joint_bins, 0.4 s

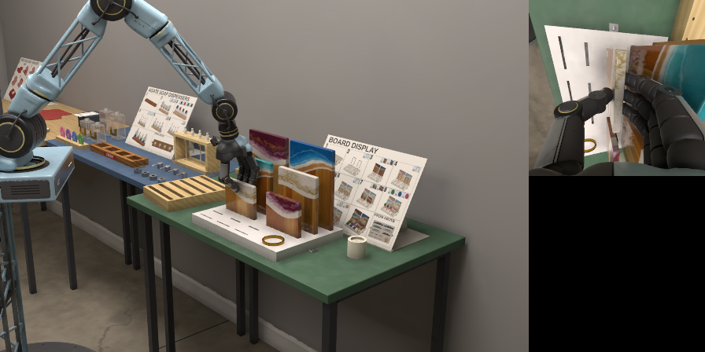R joints 9 34 14 109 3 27 -34, 731 70 136, 17 16 -97, 80 55 23, 10, tips 0 -18 175, 30 15 178, 0 15 177, -30 15 178. Torso joints 528. Base. Camera 595 -2060 812, 10 95 -29, 99 -10 0

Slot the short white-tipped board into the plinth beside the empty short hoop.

128 128 128 127 128 130 128 19 128 112 135 128 138 131 128 136 131 128 137 131 128 128 128 128
